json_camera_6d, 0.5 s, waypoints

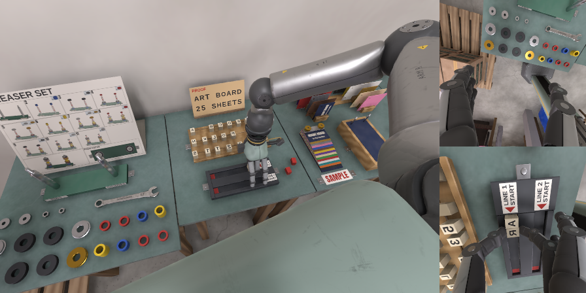R 116 68 740, 2 62 78, 24 76 -61, 19, tips 0 -19 145, 23 78 145, 0 17 147, -23 77 145. L -523 166 292, 0 56 83, 92 -32 22, 126, tips 0 76 145, 23 -74 147, 0 -74 147, -23 -74 147. Base. Head -23 56. Camera 1512, 0 -56 -83
{"right": {"position": [0.116, 0.068, 0.740], "rotation": [0.971, -0.201, 0.129, 0.237, 0.759, -0.607], "gripper": 0.019, "thumb": [0.000, -0.019, 0.145], "index": [0.023, 0.078, 0.145], "middle": [0.000, 0.017, 0.147], "ring": [-0.023, 0.077, 0.145]}, "left": {"position": [-0.523, 0.166, 0.292], "rotation": [-0.390, -0.763, 0.515, 0.921, -0.324, 0.217], "gripper": 0.126, "thumb": [0.000, 0.076, 0.145], "index": [0.023, -0.074, 0.147], "middle": [0.000, -0.074, 0.147], "ring": [-0.023, -0.074, 0.147]}, "base": [0.000, 0.000, 0.000], "head": [-0.402, 0.978]}

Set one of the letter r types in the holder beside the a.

{"right": {"position": [0.116, 0.066, 0.737], "rotation": [0.970, -0.207, 0.129, 0.242, 0.756, -0.608], "gripper": 0.031, "thumb": [0.000, -0.027, 0.145], "index": [0.023, 0.086, 0.141], "middle": [0.000, 0.025, 0.147], "ring": [-0.023, 0.084, 0.142]}, "left": {"position": [-0.523, 0.166, 0.292], "rotation": [-0.389, -0.764, 0.514, 0.921, -0.324, 0.216], "gripper": 0.126, "thumb": [0.000, 0.076, 0.145], "index": [0.023, -0.074, 0.147], "middle": [0.000, -0.074, 0.147], "ring": [-0.023, -0.074, 0.147]}, "base": [0.000, 0.000, 0.001], "head": [-0.400, 0.977]}
